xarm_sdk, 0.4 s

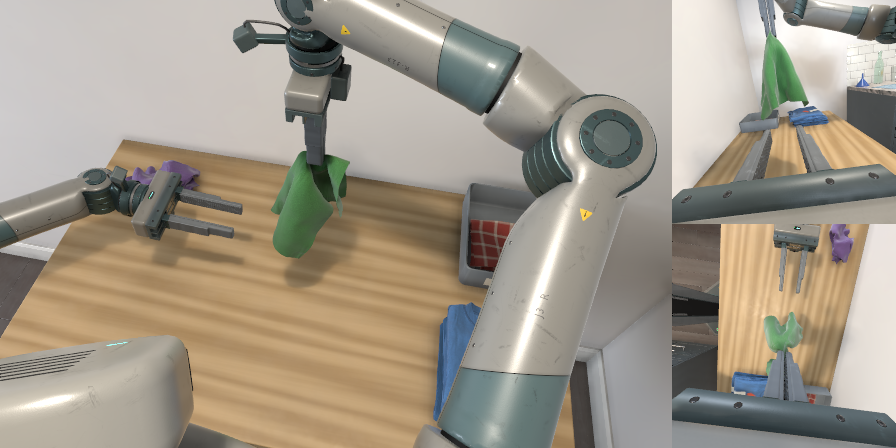R 561 3 403, 0 0 -100, 100 6 0, 3. L 547 167 189, 8 -99 -9, -100 -8 0, 45. Base. Camera 55 -149 961, 57 13 -81, 26 -97 2
right.set_servo_cartesian([561.3, 3.1, 402.7, 180.0, 0.1, 93.2])
right.set_gripper_position(18)
left.set_servo_cartesian([546.8, 166.6, 188.5, 179.3, -84.9, -84.6])
left.set_gripper_position(299)
base.move(0.0, 0.0, 0.0)

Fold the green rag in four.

right.set_servo_cartesian([558.7, 4.7, 403.0, 180.3, -0.1, 94.5])
right.set_gripper_position(31)
left.set_servo_cartesian([545.4, 163.9, 188.4, 178.1, -86.1, -83.4])
